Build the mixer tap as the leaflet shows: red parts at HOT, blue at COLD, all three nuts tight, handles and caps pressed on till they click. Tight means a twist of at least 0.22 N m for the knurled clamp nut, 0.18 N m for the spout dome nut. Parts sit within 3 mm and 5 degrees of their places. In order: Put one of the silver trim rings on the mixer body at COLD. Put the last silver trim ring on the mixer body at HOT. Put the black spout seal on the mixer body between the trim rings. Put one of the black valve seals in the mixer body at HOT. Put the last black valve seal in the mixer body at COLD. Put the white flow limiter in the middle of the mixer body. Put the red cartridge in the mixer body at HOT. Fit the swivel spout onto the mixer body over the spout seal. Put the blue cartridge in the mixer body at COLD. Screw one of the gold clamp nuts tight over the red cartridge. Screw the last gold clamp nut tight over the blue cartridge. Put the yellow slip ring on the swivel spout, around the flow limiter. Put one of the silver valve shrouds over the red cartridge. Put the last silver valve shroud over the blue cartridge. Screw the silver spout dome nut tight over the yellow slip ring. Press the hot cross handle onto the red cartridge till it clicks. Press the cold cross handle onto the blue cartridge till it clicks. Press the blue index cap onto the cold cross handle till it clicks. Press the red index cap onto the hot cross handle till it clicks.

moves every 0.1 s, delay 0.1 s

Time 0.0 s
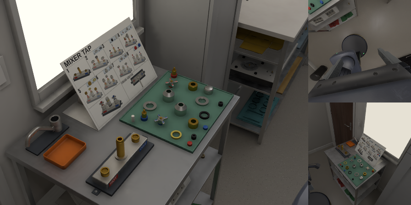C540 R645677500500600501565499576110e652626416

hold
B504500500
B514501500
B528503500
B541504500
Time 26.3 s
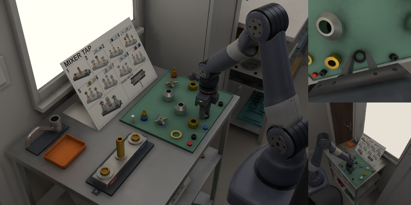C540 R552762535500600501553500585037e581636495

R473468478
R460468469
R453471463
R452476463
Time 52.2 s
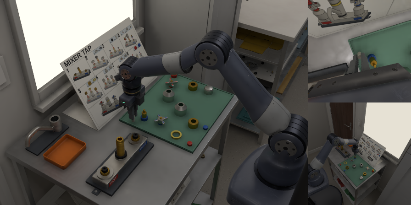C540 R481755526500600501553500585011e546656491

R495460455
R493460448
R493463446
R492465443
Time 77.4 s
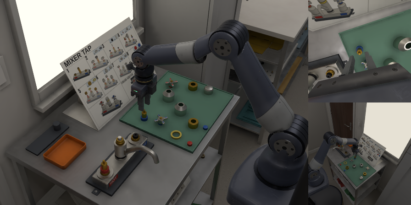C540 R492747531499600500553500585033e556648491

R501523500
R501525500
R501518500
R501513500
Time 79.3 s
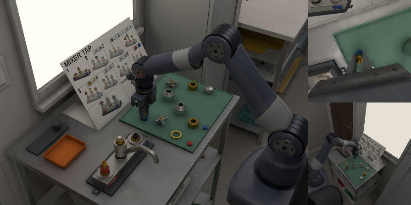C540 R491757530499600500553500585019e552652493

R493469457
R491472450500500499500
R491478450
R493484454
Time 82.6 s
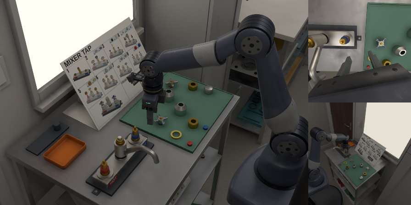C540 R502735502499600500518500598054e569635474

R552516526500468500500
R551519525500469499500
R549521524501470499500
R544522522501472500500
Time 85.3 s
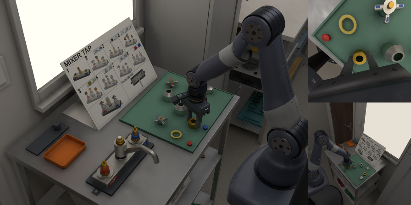C540 R540761521499600501440499580039e577635487

hold
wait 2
R495489495500495500500
R487478488500488500500
R475472478500479500500
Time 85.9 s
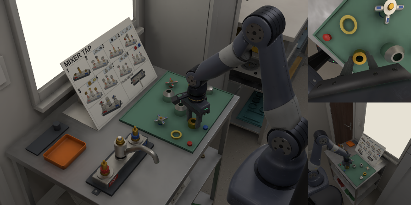C540 R539759521499600501438499578039e578634486

R465469470500471500500
R459468465500466500500
R457470463499465500500
R456472463499464500500
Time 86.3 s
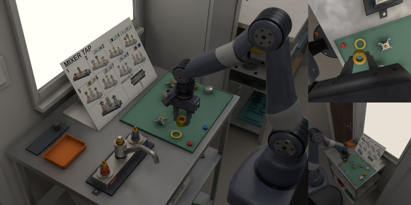C540 R525746509500600502412499547039e579631476

R456474463499463500500
R454475461499462500500
R454477462500463501500
R453478461500462501500
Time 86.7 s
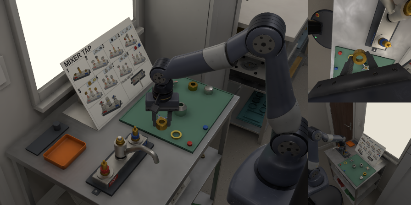C540 R502733490500600501401500486039e571633468

R455481461499462500500
R453483460499461500500
R453486460500461500500
R452492460500461501500
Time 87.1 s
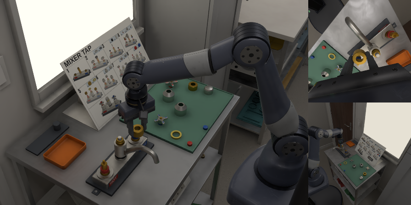C540 R484726475500600501420500440039e562637465

R454499461499462501500
R462510468499469500500
R472519476500476500500
R484521487500486501500
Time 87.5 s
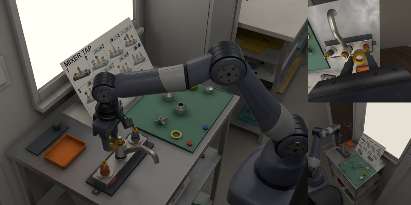C540 R464726458500600501464500407039e547648458

R494518495499494501500
R500510500
hold
hold
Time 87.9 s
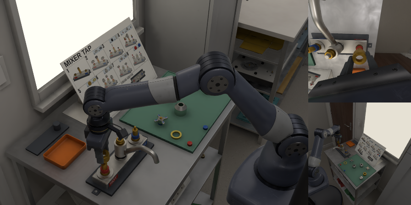C540 R460734455499600500477500403039e542653457

hold
R501501500
R501504500
R501510501
R501516501
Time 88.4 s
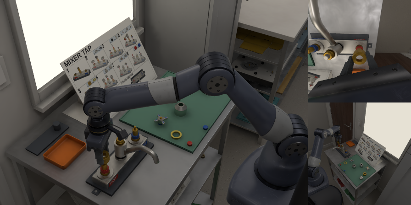C540 R459735455499600500476500403039e541653457

R501521500
R502523500
R502520500
R501514501
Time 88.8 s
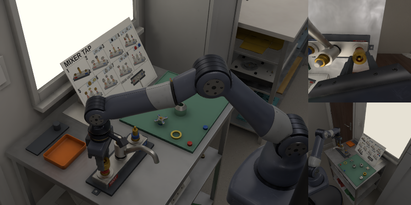C540 R459744455499600500476500403039e539656457

R501508500
R501505500
R502502500
R501501500500504500500
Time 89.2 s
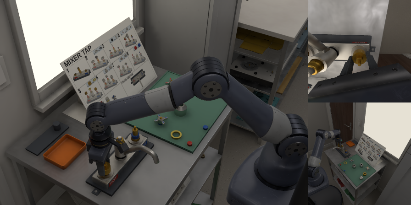C540 R459748455499600500476500403039e538657457

R502501500500525500500
R502501500500547500500
R502501500500557500500
R502501500501559500500
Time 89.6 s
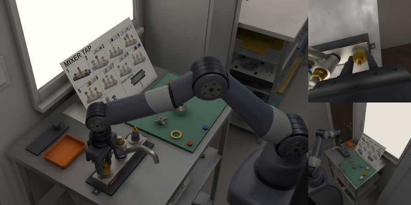C540 R459749455499600500444500417039e538657457

R502501500501560500500
R502501500500560500500
R502501500500560500500
R502501500500559500500
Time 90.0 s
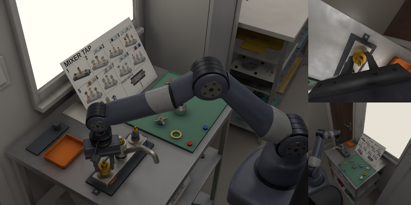C540 R460749455499600500400499491039e538657457

R502501500500559500500
R502501500500560500500
R502501500500560500500
R502501500500559500500
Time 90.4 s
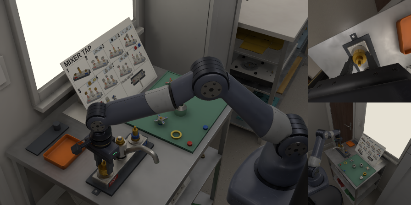C540 R460749455500600500430500571039e538657457

R501501500500559500500
R501501500500560500500
R501501500500560500500
R501501500500560500500
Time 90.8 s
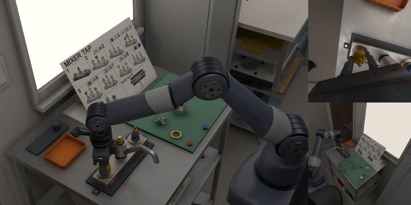C540 R460749455500600500521500598039e538657457

R501501500500560500500
R501501500500559500500
R501501500500560500500
R501501500500559500500
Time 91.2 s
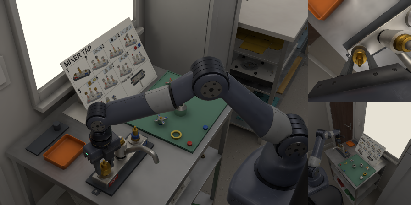C540 R460749455499600500584501555039e538657457

R501501500500559500500
R501501500500560500500
R501501500500559500500
R501501500500558500500
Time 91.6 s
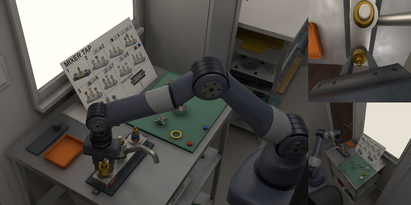C540 R460749455499600500595501469039e538657457

R501501500500559500500
R501501500500556500500
R501501500500535500500
R501501500500513500500
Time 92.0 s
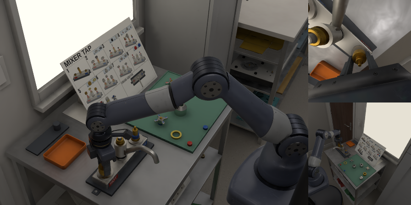C540 R459749455499600500539500408039e538657457

hold
hold
R502500500500500500510
R502499500500496500507
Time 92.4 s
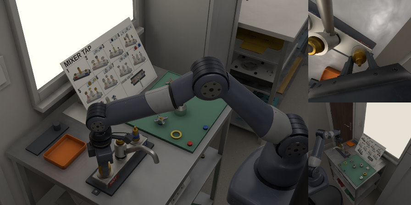C540 R459749455499600500528500404039e538657457

R501499500500477499500
R501499501500457500500
R501499501500448500500
R502498501500446500500
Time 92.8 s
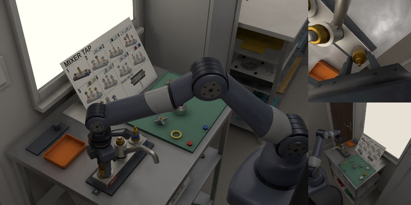C540 R460749455499600500566501425046e538657457

R502499500500445500500
R501500500500445500500
R501500500500445500500
R501499500500445500500
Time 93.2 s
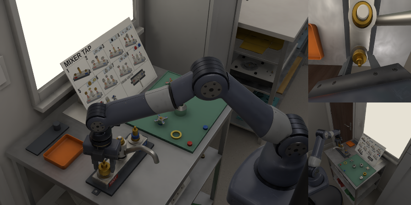C540 R460749455499600500599501488046e538657457

R501499500500445500500
R501499500500445500500
R501499500500446500500
R502499501500446500500
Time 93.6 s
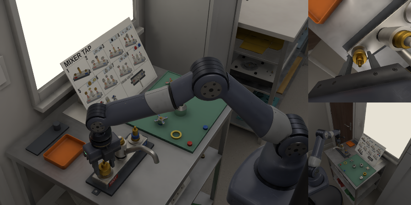C540 R460749455499600500576500566046e538657457

R502499501500445499500
R501499500500444499500
R501500500500445500500
R501500500500445500500
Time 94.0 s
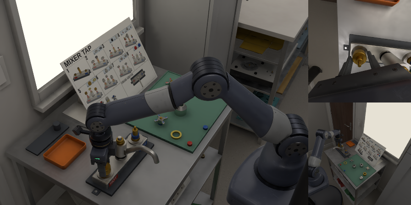C540 R460749455500600500493500600046e538657457

R501499501500445500500
R501499500500446500500
R501499500500446500500
R501499500500445500500
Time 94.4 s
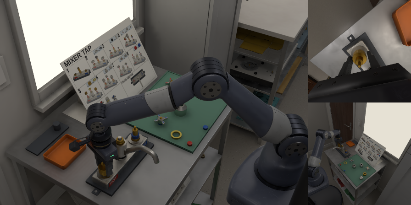C540 R460749455499600500428499570046e538657457

R501499500500445500500
R502499501500445500500
R502499501500444500500
R501499500500449500477
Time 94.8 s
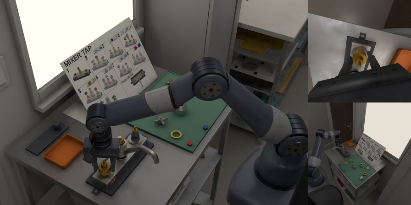C540 R460749455499600500400499494046e538657457

R501499500500468500500
R501500500500489500500
hold
R501500500500504500500
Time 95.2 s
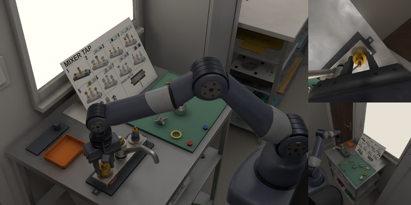C540 R460749455499600500415499448040e538657457

R501500500500523500500
R501500500500544500500
R501500500500553500500
R501500500500555500500
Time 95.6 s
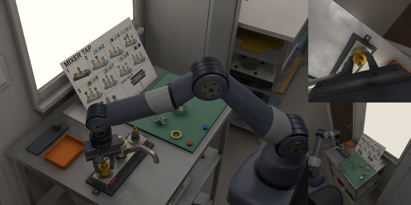C540 R460749455499600500402499479039e538657457

R501500500500556500500
R501500500500556500500
R501500500500554500500
R501500500500555500500
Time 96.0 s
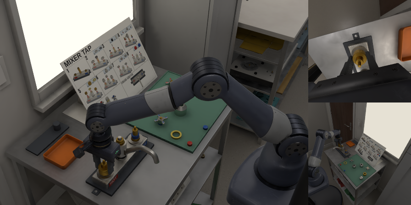C540 R460749455500600500418500558039e538658457

R501500500500556500500
R501500500500555500500
R501500500500555500500
R501500500501555500500
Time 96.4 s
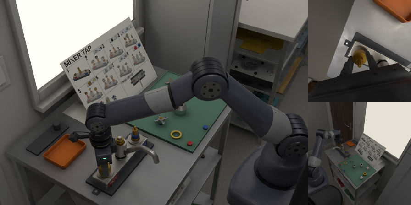C540 R460749455500600500487500599039e537658457

R501500500501555500500
R501500500500555500500
R501500500500554500500
R501500500501555500500
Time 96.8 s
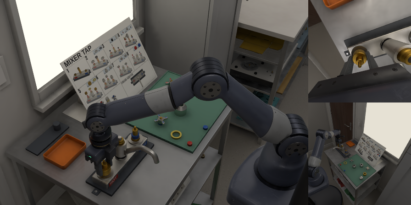C540 R460749455500600500565501576039e538658457

R501500500501555500500
R501500500500555500500
R501500500500555500500
R501500500500555500500
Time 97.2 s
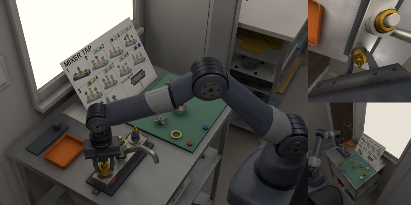C540 R460749455499600500600501504039e538658457

R501500500500555500500
R501500500500555500500
R501500500500555500500
R501500500500551500500
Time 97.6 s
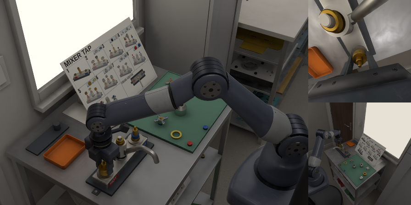C540 R460749455499600500571500429039e538658457

R501500500500532500500
R501499500500511500500
hold
hold
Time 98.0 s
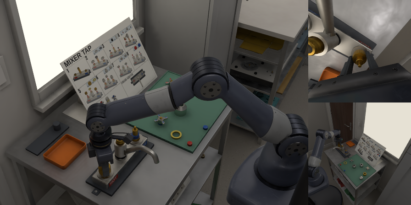C540 R460749455499600500529500404039e538658457

R501499500500500500510
R501499500500500500506
hold
hold
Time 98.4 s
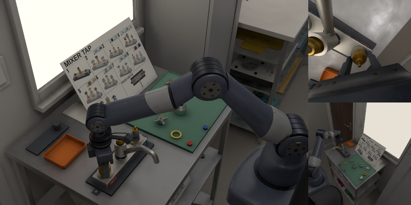C540 R460749455499600500529500404046e538658457

R501499501500496500500
R501499501500477500500
R502499500500457500500
R502499500500447500500
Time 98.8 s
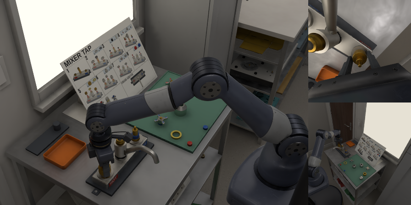C540 R460749455500600500542500409045e537658457

R501499500500445500500
R501499500500444500500
R501499500500445500500
R501499500499446500500
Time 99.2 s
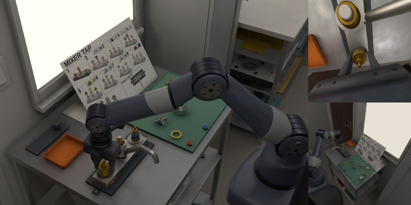C540 R460749455500600500598500479045e538658456

R501499501499446500500
R501500501500445500500
R501499500500445500500
R501499500500444500500
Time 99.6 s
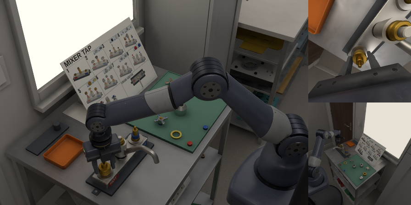C540 R460749455500600500588500548045e538658457

R502499500500444500500
R502499500500446500500
R501499500500445500500
R501499501500445500500
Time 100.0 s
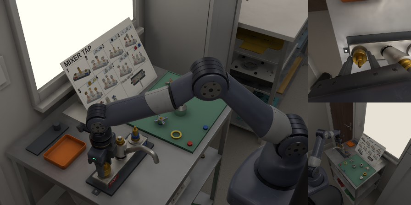C540 R460749455499600500513500599045e538657457

R501499501500446500500
R501499500500445500500
R501499500500445500500
R501499500500445500500
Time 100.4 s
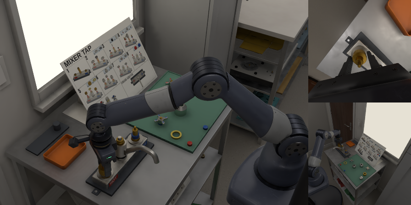C540 R460749455499600500444499583045e538657457

R501499500500446500500
R501499500500446500500
R501500500500445500500
R501500501500446500500
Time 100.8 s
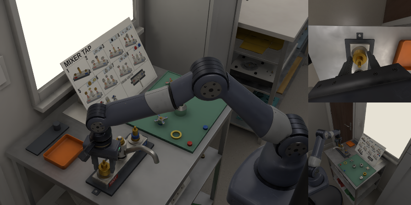C540 R460749455499600500400499505045e538658457

R502499501500448500477
R502498500500469500500
R501499500500489500500
hold
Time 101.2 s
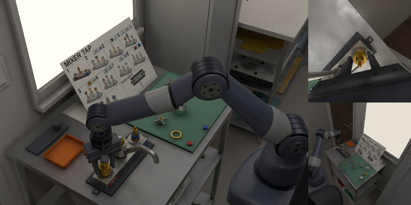C540 R460749455499600500414499449045e538657457

R501499500500500500500
hold
R501499500500504500500
R501499500500523500500
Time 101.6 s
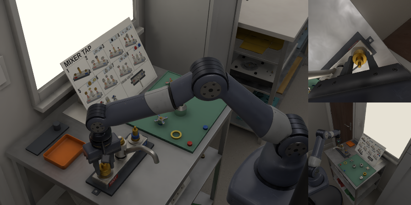C540 R460750455499600500415500448039e538658457

R501499500500543500500
R501499500500553500500
R501499500500555500500
R501499500500555500500
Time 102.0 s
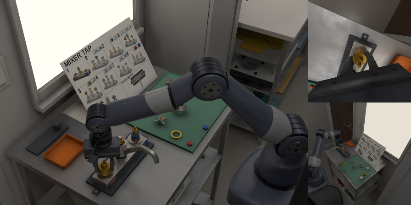C540 R460750455500600500400500499039e537658457

R501499500500555500500
R501499500500555500500
R501499500501555500500
R501499500501555500500
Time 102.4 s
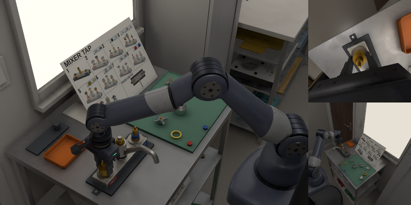C540 R460750455500600500440500580039e537658457

R501499500500555501500
R501499500500555501500
R501499500500555500500
R501499500500555500500
